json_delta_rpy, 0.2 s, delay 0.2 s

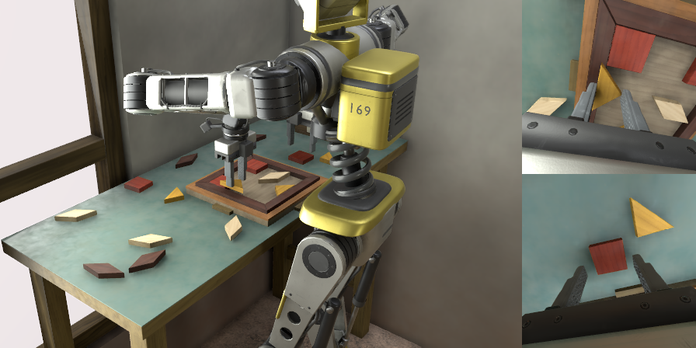R 287 -328 50, 0 0 -100, -99 13 0, 70. L 303 -8 66, 0 0 -100, -9 -100 0, 37. Base. Camera -510 1144 782, 48 -75 -45, -84 -54 1

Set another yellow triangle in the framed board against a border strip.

{"left": {"position": {"x": -0.3, "y": -0.2, "z": -0.2}, "grip": 0.00}}
